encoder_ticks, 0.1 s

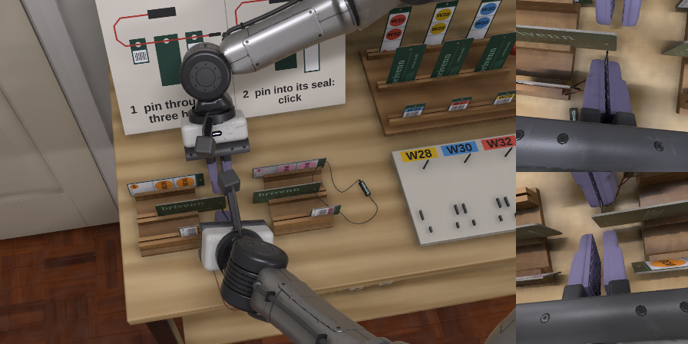R joints -6 -4 -8 78 38 -72 85, 330 -44 45, 0 65 -76, 100 0 0, 8. L joints 20 25 -77 74 76 -19 104, 337 23 31, 14 -71 -69, -98 2 -22, 2. Torso joints 668. Base. Camera 360 378 884, -9 -45 -89, -98 17 2
1981,2006,1958,2939,2481,1234,3018,8,2274,2328,1177,2886,2917,1831,3228,2,668,0,0,2048

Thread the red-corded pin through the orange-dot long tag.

2003,2006,1974,2871,2543,1253,2957,9,2275,2326,1176,2882,2921,1831,3224,0,668,0,0,2048
